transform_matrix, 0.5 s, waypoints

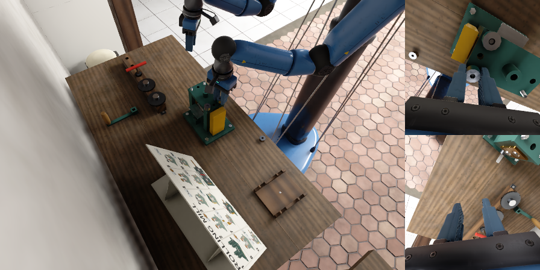R 511 -216 241, 12 0 -99, 61 79 8, 34. L 502 37 176, 0 0 -100, 41 -91 0, 24. Base. Camera 806 559 880, -21 -49 -85, -91 42 -1
right matrix: -0.784 0.609 0.120 0.511 0.614 0.790 0.003 -0.216 -0.093 0.075 -0.993 0.241; gripper: 0.034
left matrix: 0.913 0.409 -0.003 0.502 0.409 -0.913 -0.003 0.037 -0.004 0.002 -1.000 0.176; gripper: 0.024
base: 0.000 0.000 0.000

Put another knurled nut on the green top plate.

right matrix: -0.785 0.609 0.116 0.512 0.613 0.790 0.002 -0.215 -0.090 0.073 -0.993 0.241
left matrix: 0.992 0.125 -0.003 0.504 0.125 -0.992 -0.003 0.039 -0.004 0.003 -1.000 0.175; gripper: 0.035
